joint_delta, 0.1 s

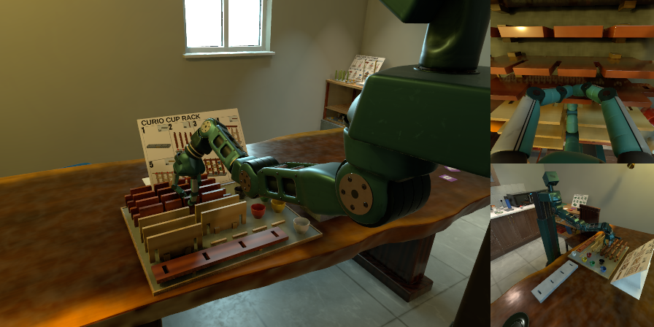R joints 11 64 43 37 -83 126, 702 -41 78, 1 7 -100, -68 -73 -6, 4, tips 0 -6 148, 6 4 148, -15 9 152. Torso joints 528. Base. Camera -115 448 605, 69 -61 -39, -66 -75 2

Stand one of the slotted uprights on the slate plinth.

R500503507500493505522t500519487i472484476m537478468
